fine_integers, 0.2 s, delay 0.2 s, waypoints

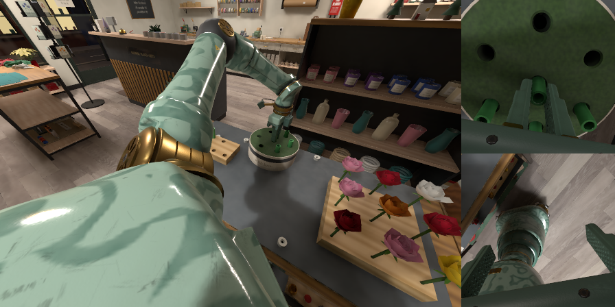R 354 -210 302, 0 0 -100, 0 -100 0, 110. L 471 521 110, 0 1 -100, 88 48 0, 17. Base. Head 70 43. Camera 102 78 511, 25 69 -68, 94 -34 0
35373,-21031,30225,-31409,42,23,11000,47130,52062,10981,-16028,-26954,-142,1692,0,0,0,12189,7420

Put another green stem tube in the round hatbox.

35396,-21057,30191,-31407,41,23,11000,47144,52024,10982,-16041,-26981,-96,2957,6,9,-9,12173,7421
